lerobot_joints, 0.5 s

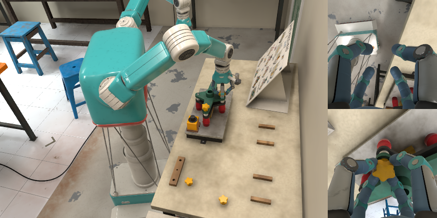R joints 129 34 -128 93 -42 52 61, 470 -102 153, 1 1 -100, -99 16 -1, 20, tips 0 -17 122, 23 0 123, 0 16 122, -13 0 122. L joints 103 93 -87 130 -69 85 96, 338 323 211, -1 0 -100, 77 63 -1, 41, tips 0 27 123, 27 0 123, 0 -27 123, -27 0 124. Torso joints 396. Base. Camera 290 -1119 983, -7 75 -66, 99 -2 -13
{"right_j1.pos": 129.1, "right_j2.pos": 33.7, "right_j3.pos": -128.0, "right_j4.pos": 93.5, "right_j5.pos": -41.8, "right_j6.pos": 51.9, "right_j7.pos": 61.5, "right_grip.pos": 16, "right_thumb_x.pos": 0.0, "right_thumb_y.pos": -16.7, "right_thumb_z.pos": 122.2, "right_index_x.pos": 22.9, "right_index_y.pos": 0.0, "right_index_z.pos": 123.1, "right_middle_x.pos": 0.0, "right_middle_y.pos": 16.5, "right_middle_z.pos": 121.6, "right_ring_x.pos": -13.3, "right_ring_y.pos": 0.0, "right_ring_z.pos": 121.6, "left_j1.pos": 103.1, "left_j2.pos": 92.7, "left_j3.pos": -86.6, "left_j4.pos": 130.1, "left_j5.pos": -68.8, "left_j6.pos": 84.6, "left_j7.pos": 95.7, "left_grip.pos": 32, "left_thumb_x.pos": 0.0, "left_thumb_y.pos": 27.1, "left_thumb_z.pos": 122.9, "left_index_x.pos": 27.4, "left_index_y.pos": 0.0, "left_index_z.pos": 123.1, "left_middle_x.pos": 0.0, "left_middle_y.pos": -26.9, "left_middle_z.pos": 122.8, "left_ring_x.pos": -27.1, "left_ring_y.pos": 0.0, "left_ring_z.pos": 123.5, "t1.pos": 395.8, "forward.pos": 0.0, "left.pos": 0.0, "turn_left.pos": 0.0}

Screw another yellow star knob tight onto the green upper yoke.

{"right_j1.pos": 129.4, "right_j2.pos": 34.0, "right_j3.pos": -127.9, "right_j4.pos": 93.5, "right_j5.pos": -41.6, "right_j6.pos": 52.3, "right_j7.pos": 61.4, "right_grip.pos": 22, "right_thumb_x.pos": 0.0, "right_thumb_y.pos": -21.4, "right_thumb_z.pos": 122.2, "right_index_x.pos": 27.6, "right_index_y.pos": 0.0, "right_index_z.pos": 122.8, "right_middle_x.pos": 0.0, "right_middle_y.pos": 21.4, "right_middle_z.pos": 121.4, "right_ring_x.pos": -18.3, "right_ring_y.pos": 0.0, "right_ring_z.pos": 121.4, "left_j1.pos": 103.1, "left_j2.pos": 92.6, "left_j3.pos": -86.6, "left_j4.pos": 130.1, "left_j5.pos": -68.8, "left_j6.pos": 84.6, "left_j7.pos": 95.8, "left_grip.pos": 33, "left_thumb_x.pos": 0.0, "left_thumb_y.pos": 27.1, "left_thumb_z.pos": 123.8, "left_index_x.pos": 28.0, "left_index_y.pos": 0.0, "left_index_z.pos": 123.0, "left_middle_x.pos": 0.0, "left_middle_y.pos": -27.0, "left_middle_z.pos": 122.7, "left_ring_x.pos": -26.8, "left_ring_y.pos": 0.0, "left_ring_z.pos": 123.5, "t1.pos": 395.8, "forward.pos": 0.0, "left.pos": 0.0, "turn_left.pos": 0.0}
